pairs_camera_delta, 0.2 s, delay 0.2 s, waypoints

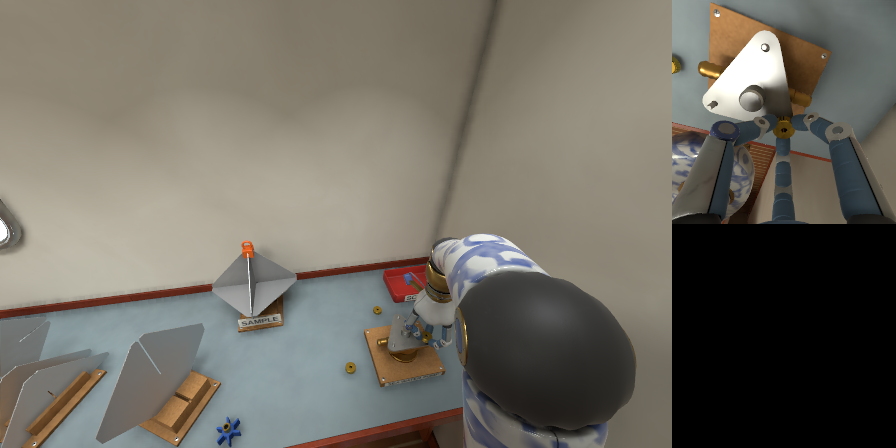R 224 274 627, 1 84 54, 100 0 -2, 19, tips 0 -17 146, 14 9 146, -16 8 146. Base. Camera 669, 0 -84 -54

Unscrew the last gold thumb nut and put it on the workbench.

position x=+0 y=+0 z=+0 rotation rx=-1.0 ry=-42.5 rz=-26.7 grip=-14 thumb thumb_x=+0 thumb_y=+22 thumb_z=-12 index index_x=-25 index_y=-19 index_z=-19 middle middle_x=+28 middle_y=-14 middle_z=-19 | base forward=+1 left=+0 turn_left=+0.0
